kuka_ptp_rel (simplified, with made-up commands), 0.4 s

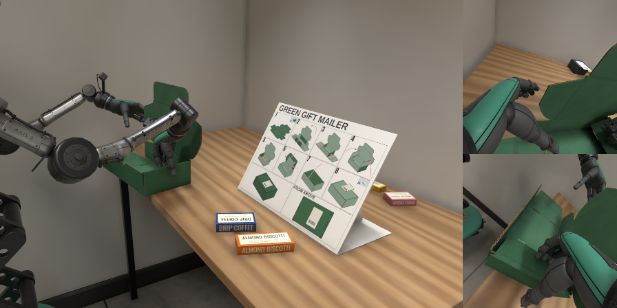R joints 53 14 -24 68 64 -97 -72, 556 -102 847, 0 -1 -100, -11 99 -1, 66, tips 15 -12 123, 21 68 125, 4 71 125, -12 70 121, -28 90 109. L joints 20 20 4 104 54 -62 35, 583 185 929, 20 -80 -56, -97 -23 -1, 96, tips 15 12 123, 21 -106 124, 4 -106 126, -13 -107 122, -28 -105 102. Torso joints 240. Base. Camera 158 -1134 1265, 50 80 -32, 85 -53 1

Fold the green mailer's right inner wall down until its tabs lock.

R: PTP_REL {A1 -0.36, A2 -0.28, A3 -0.31, A4 -1.08, A5 -0.32, A6 1.02, A7 -0.91}
R: GRIP(52.4)
R: SET_thumb({thumb_x -0.1, thumb_y 12.2, thumb_z 2.8})
R: SET_index({index_x 0.0, index_y -3.4, index_z -0.5})
R: SET_ring({ring_x 0.0, ring_y -4.2, ring_z 0.0})
L: PTP_REL {A1 -1.91, A2 2.06, A3 -1.27, A4 6.58, A5 -16.68, A6 -4.47, A7 11.10}
